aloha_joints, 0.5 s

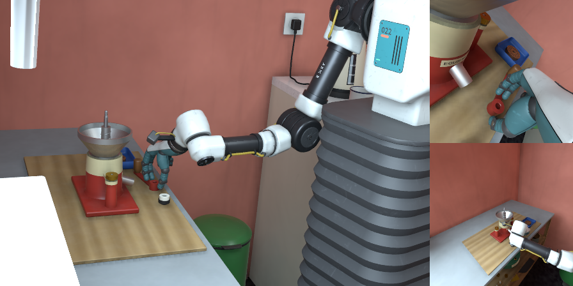R joints 13 7 81 -35 -88 87, 441 -402 35, 4 -9 -100, 4 -100 9, 40, tips 15 20 124, 24 74 126, 6 74 126, -10 40 66, -22 39 60. Torso joints 397. Base. Camera 1273 969 714, -56 -76 -33, -82 57 8
[0.226, 0.128, 1.405, -0.608, -1.537, 1.516, 0.41, 0.015, 0.020, 0.124, 0.024, 0.074, 0.126, 0.006, 0.074, 0.126, -0.010, 0.040, 0.066, -0.022, 0.039, 0.060, 0.397, 0.000, 0.000, 0.000]

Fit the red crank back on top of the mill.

[0.225, 0.125, 1.388, -0.610, -1.522, 1.526, 0.18, 0.015, 0.032, 0.124, 0.024, 0.061, 0.126, 0.006, 0.061, 0.126, -0.010, 0.040, 0.066, -0.021, 0.039, 0.060, 0.397, 0.000, 0.000, 0.000]
